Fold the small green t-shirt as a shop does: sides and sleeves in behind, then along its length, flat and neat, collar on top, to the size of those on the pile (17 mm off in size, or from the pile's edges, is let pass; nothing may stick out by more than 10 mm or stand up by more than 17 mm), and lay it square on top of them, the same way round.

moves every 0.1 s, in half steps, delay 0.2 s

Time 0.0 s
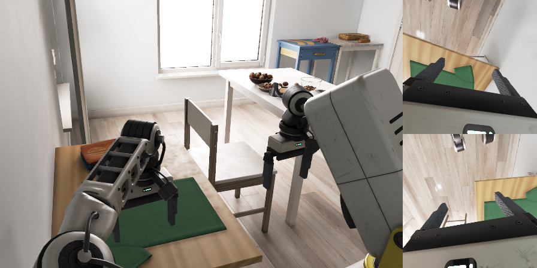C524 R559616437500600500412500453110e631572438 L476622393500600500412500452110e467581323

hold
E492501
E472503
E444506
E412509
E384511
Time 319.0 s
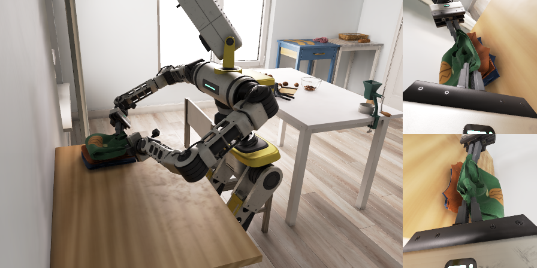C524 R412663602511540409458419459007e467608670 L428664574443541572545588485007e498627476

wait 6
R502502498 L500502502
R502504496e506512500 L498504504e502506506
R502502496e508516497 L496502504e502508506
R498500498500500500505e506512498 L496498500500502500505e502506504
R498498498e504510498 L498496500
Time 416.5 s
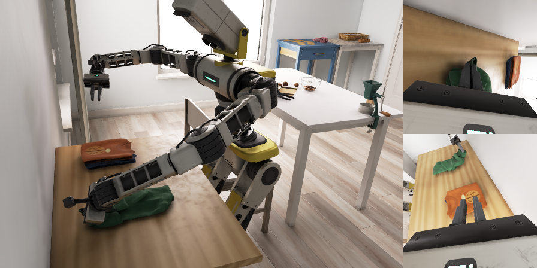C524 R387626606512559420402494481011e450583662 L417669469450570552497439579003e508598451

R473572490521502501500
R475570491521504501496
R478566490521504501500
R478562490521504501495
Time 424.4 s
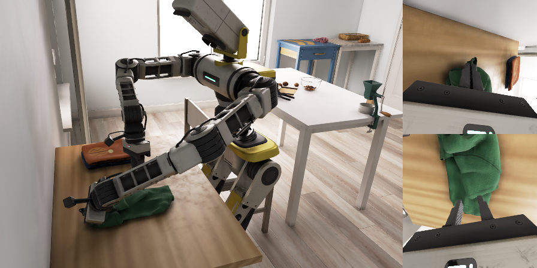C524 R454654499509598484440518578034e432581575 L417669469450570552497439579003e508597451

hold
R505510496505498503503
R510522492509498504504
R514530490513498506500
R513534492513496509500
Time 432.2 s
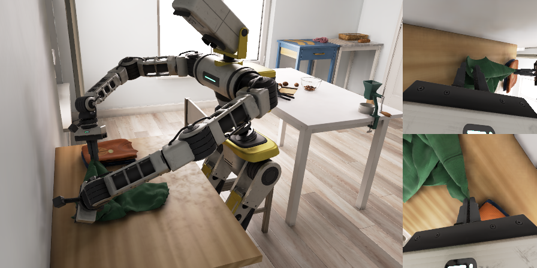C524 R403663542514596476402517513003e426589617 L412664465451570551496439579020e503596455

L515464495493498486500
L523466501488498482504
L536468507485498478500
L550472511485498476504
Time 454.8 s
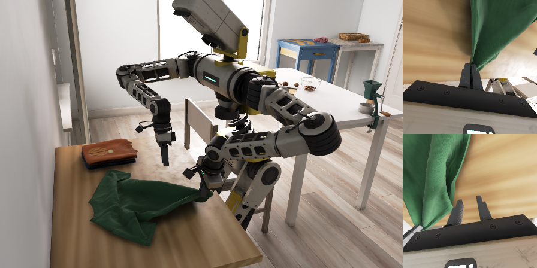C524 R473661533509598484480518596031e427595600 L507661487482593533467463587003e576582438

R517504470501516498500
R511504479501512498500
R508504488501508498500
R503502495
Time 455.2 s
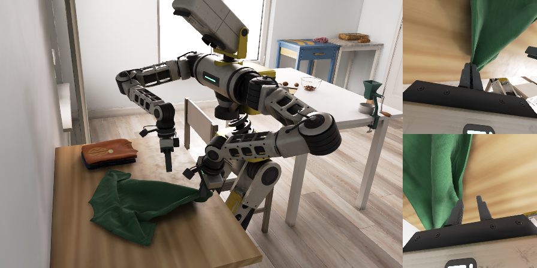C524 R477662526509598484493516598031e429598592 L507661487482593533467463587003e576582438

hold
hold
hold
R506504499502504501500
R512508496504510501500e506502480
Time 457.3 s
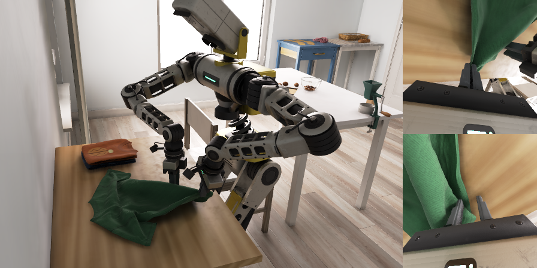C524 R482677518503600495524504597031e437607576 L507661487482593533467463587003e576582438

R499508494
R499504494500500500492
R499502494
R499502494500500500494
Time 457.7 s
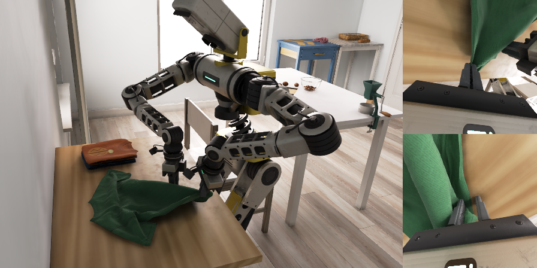C524 R482678516503600495524504597022e438608575 L507661487482593533467463587003e576582438

R497504493
R499504494500500500494
R499502494
R499504494501500498497
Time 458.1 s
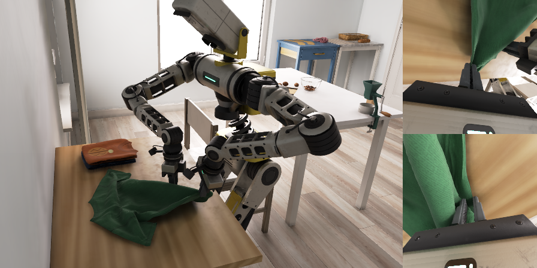C524 R481678515503600494524505597009e438608575 L507661487482593533467463587003e576582438

R499504494
R498504496502500501505
hold
R498504499500500500500
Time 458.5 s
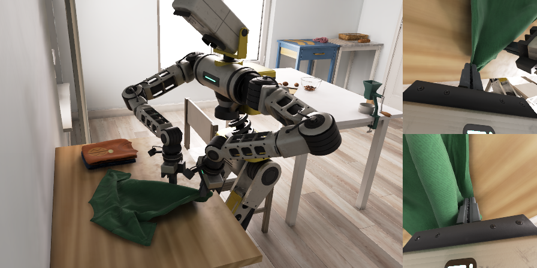C524 R481678514503600495524504597003e438608574 L507661487482593533467463587003e576582438

R500504500500500500495
hold
hold
hold
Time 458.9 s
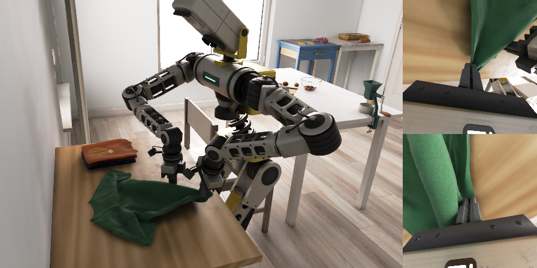C524 R481678514503600495524504597000e439608574 L507661487482593533467463587003e576582438

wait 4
R499496502
R499488502
R502484508
R503486514
R503496514
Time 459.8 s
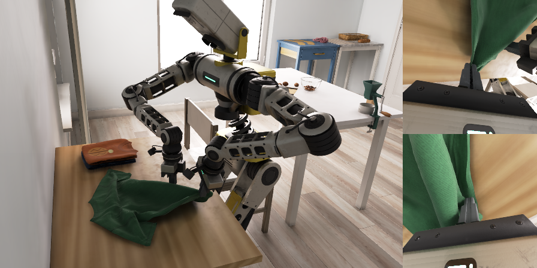C524 R481676514503600495524504597000e438607574 L507661487482593533467463587003e576582438

R502506511
hold
hold
hold
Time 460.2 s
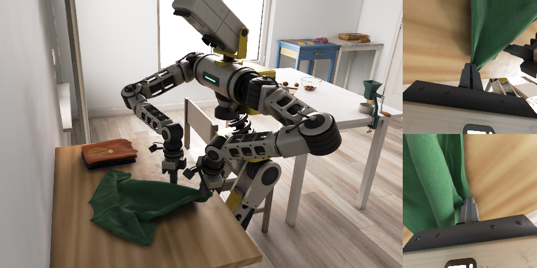C524 R482676517503600495524504597000e437607576 L507661487482593533467463587003e576582438

R487502501
R476504504
R481508504
R493510500
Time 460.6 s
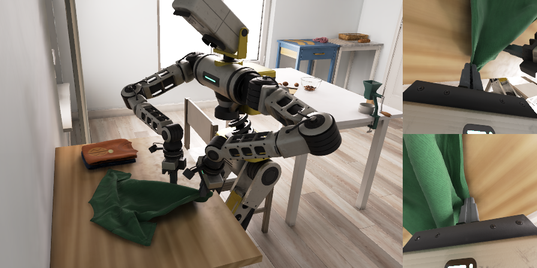C524 R480676517503600495524504597000e436607577 L507661487482593533467463587003e576582438

R500510500
R502506501
R502504504500498500500
R503502507
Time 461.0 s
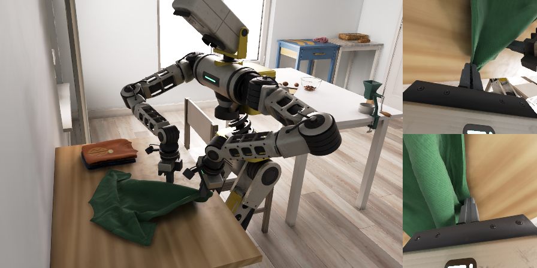C524 R478678517503600495524504597000e436608578 L507661487482593533467463587003e576582438

R504502512500494500500
R505502518500492500500
R506500523500490500500e492492512
R507502529500488500500e491490513
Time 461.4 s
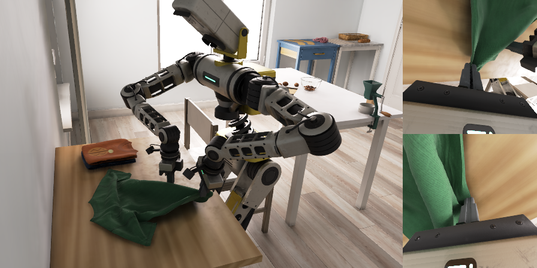C524 R479678519503600495520504598000e436608579 L507661487482593533467463587003e576582438

R508502532500486500500
R506500535500486500500
R505502537499484502500
R502502537499482502500
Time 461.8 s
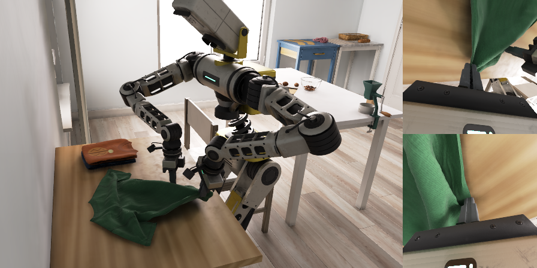C524 R481678526503600495511505599000e434606583 L507661487482593533467463587003e576582438

R502500537502482501500
R499502538502482501500
R499502538500480500500
R498500537500480500500
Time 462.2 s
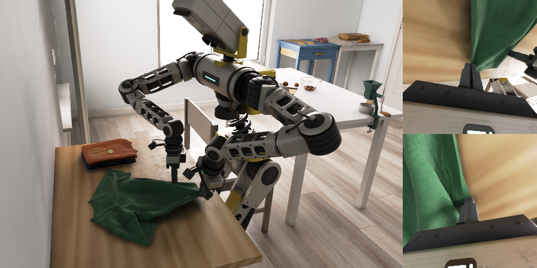C524 R481678534503600495498505600000e432605588 L507661487482593533467463587003e576582438

R496502536500482500500
R495502533499482502500
R496502531499484502500
R496502528500486500500
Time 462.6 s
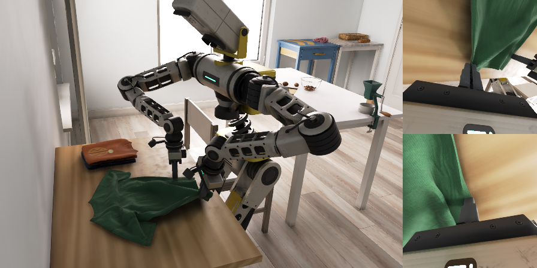C524 R481678542503600495483506598000e430603594 L507661487482593533467463587003e576582438

R495500523502488501500e493488514
R495502518502490501500e495488508
R497502512500494500500
R497502508500496500500
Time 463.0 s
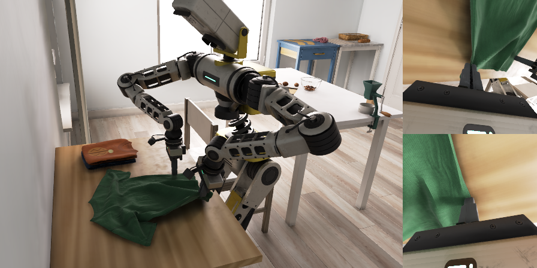C524 R480678547503600495473506596000e428601598 L507661487482593533467463587003e576582438

hold
R499502502
hold
hold
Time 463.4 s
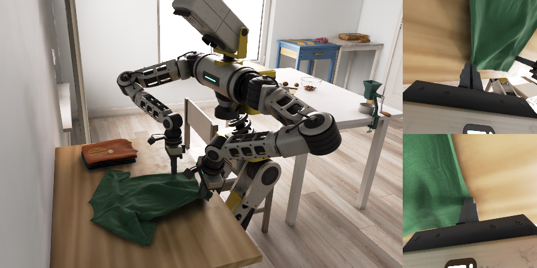C524 R479678549503600495470506595000e428600599 L507661487482593533467463587003e576582438

hold
R498502503500498500500 L507502504501500498500
R498502506 L511506509
R497502508500496500500 L513508513502498497500
R496502509502494501500 L516508515502498497500
R496502509502494501500 L518510516502498494500e503508502
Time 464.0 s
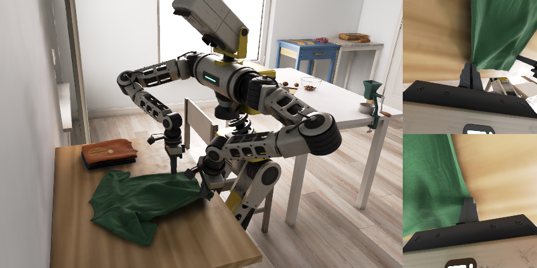C524 R479678550503600495469506595000e428600600 L509662489483593533467463587003e576582438

R495502511500494500500 L518512516502498494500
R495502511500494500500 L520514518502498494500
R494502513500492500500 L518514519502498494500
R496502514500492500500 L518516519503498495500
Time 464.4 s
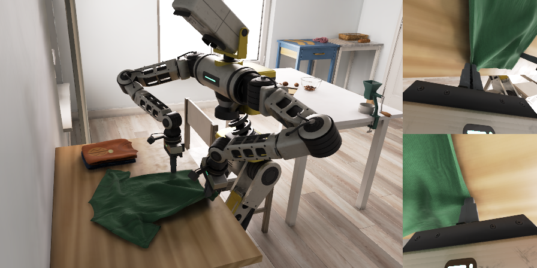C524 R478678552503600495464506593000e428599602 L513664492486593534464463586003e576584438

R496502514500492500500 L517518518503498495500
R497502512502492501500 L515520517504498493500
R496502514501490503500 L512520518506496494500
R496502514499490502500 L512520518508496495500e497514501
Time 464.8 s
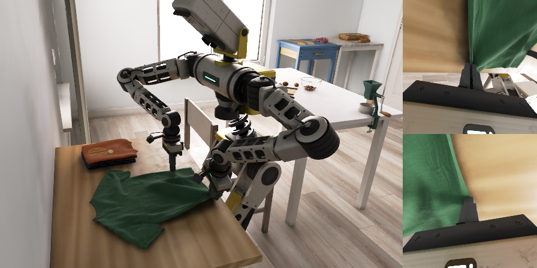C524 R477678555503600495458506591000e427598605 L517668496490593536461463584003e573585437

R497502512500492500500 L512520515507496497500
R495502511500492500500 L510520514505496496500
R497502512500492500500 L508520513505496496500
R498502511500494500500 L508518510
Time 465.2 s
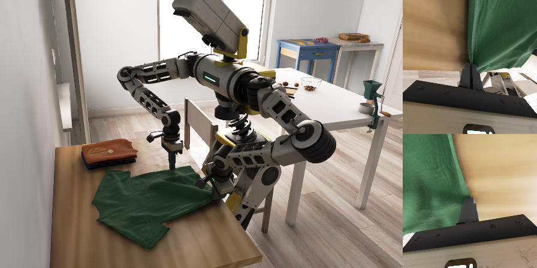C524 R477678557503600495452506588000e427597608 L519672500491591540457460581003e572588437

R500502507502496501500e498492496 L506514509504498498500
R499502504
L501502503
R499502502500500500500
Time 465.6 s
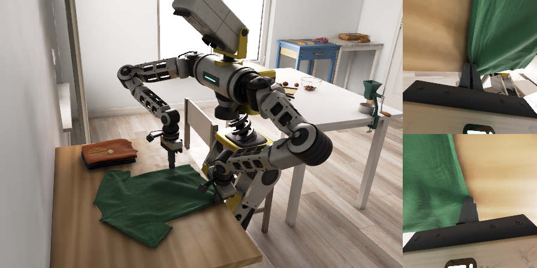C524 R476678559503600495448506585000e427595608 L521676502493590543455459579003e570589437

L500500500
hold
E500501
E502514
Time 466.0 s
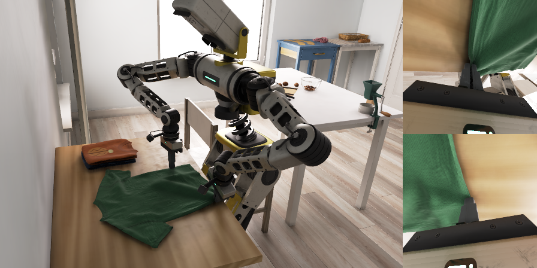C524 R476678560503600495448506585000e427595608 L521676502493590543455459579003e570589437

E504532
E504542
E503535
hold
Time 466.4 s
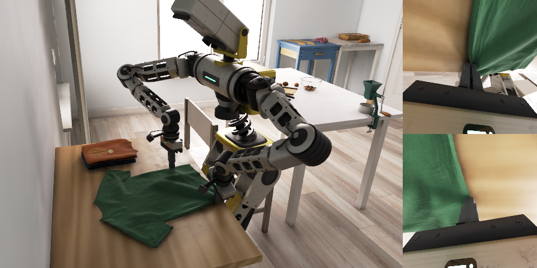C524 R476678560503600495448506585000e427595608 L521676502493590543455459579003e570589437

hold
hold
hold
hold
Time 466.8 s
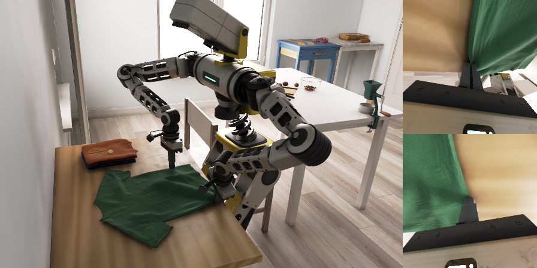C524 R476678560503600495448506585000e427595608 L521676502493590543455459579003e570589437

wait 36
E500489
E500472
E500461
E500467
hold
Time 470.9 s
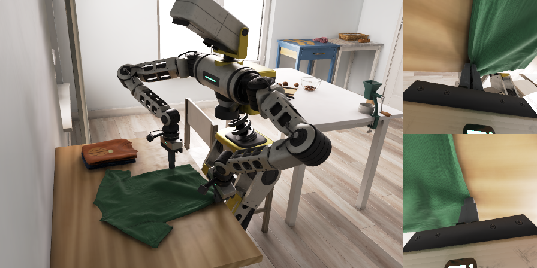C524 R476678560503600495448506585000e427595608 L521676502493590543455459579003e570589437

hold
hold
hold
hold
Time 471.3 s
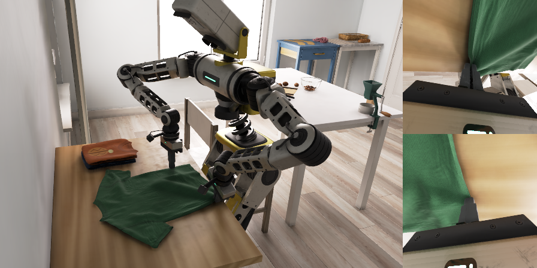C524 R476678560503600495448506585000e427595608 L521676502493590543455459579003e570589437

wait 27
L501502498
L502502497
hold
L500500500500500500510
L500498500500500500507
R500500500 L501496498500500500513
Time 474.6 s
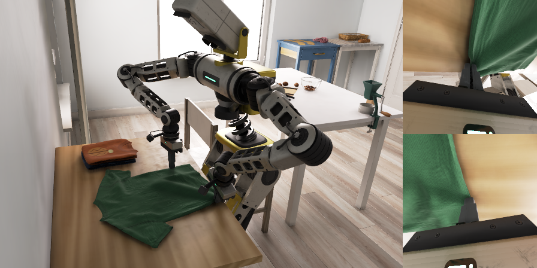C524 R476678560503600495448506585000e427595608 L521676502493590543455459579003e570589437

R498488499 L503496492
R498476499 L506498487500500500504
R496468499 L511496481
R494466498500500500510 L513490477
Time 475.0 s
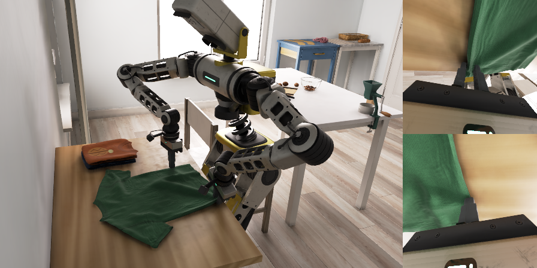C524 R476676560503600495448506585000e426594609 L522676501493590543454459579022e573588437

R491468499500500500506 L511480481
R487472498500500500509 L506470485
R479474495 L489470488499500497500
R468474493498500499505 L471476490497500493503
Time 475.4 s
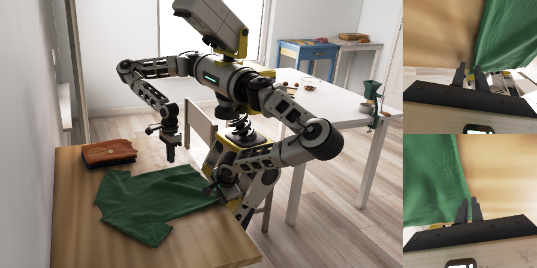C524 R474669559503600495448506585004e426589611 L524672496493590543454459579022e581585440

R456474490498502499500e501466523 L461478493497500491500
R446474487500502500506e501462520 L459478496497498491500
R441476484 L461484505496498492500
R438480485498500499505 L462490513495500494503
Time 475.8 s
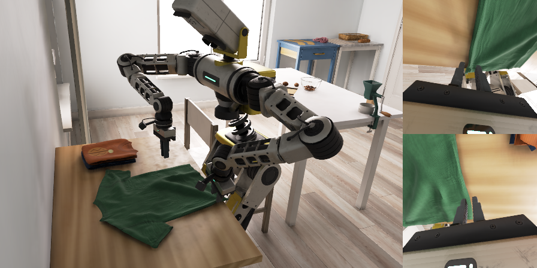C524 R466663558503600494449507586019e426581616 L518666494497591541452463580025e573585437

R435486485 L458490527493502496500
R435490485500502500504 L456490540492502497500e405504491
R441494484 L451492554491500499500
R445500485499502502503 L451494566489500498503
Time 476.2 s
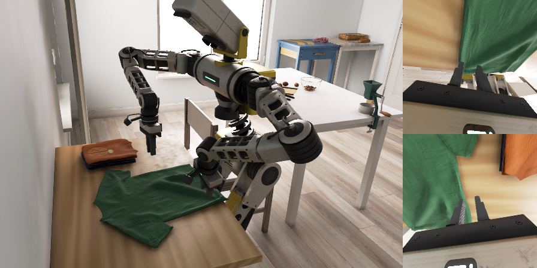C524 R453659554504600494449507586028e426578620 L509664499501593537451469581028e556587434

R447504486 L452496574491500496500
R447506488 L454496578492500497500
R450508488501500503500 L462498578491500499500e379516546
R453508487501500503505 L470498576488500499500e385510555
